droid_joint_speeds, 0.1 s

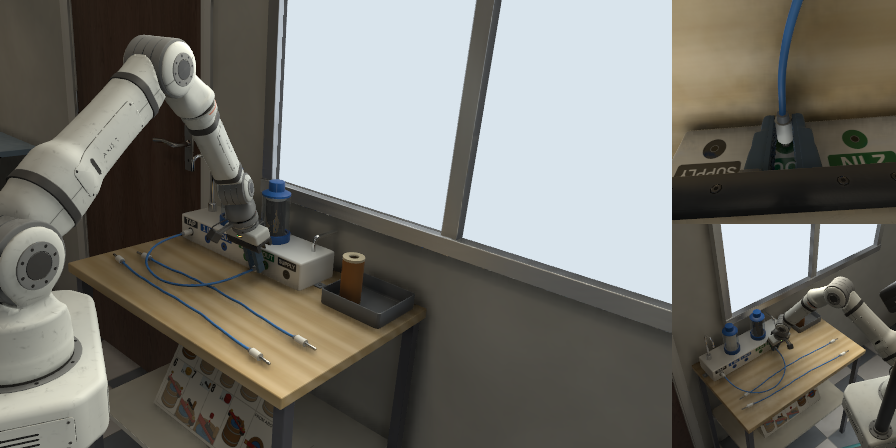R joints -42 49 95 -18 19 33, 552 412 38, 30 13 -95, -42 91 0, 14. Torso joints 518. Camera 134 -813 616, 43 84 -33, 90 -43 8

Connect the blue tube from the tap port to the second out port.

[0.01, 0.03, -0.06, 0.04, 0.03, -0.05, 1.00, 0.000]
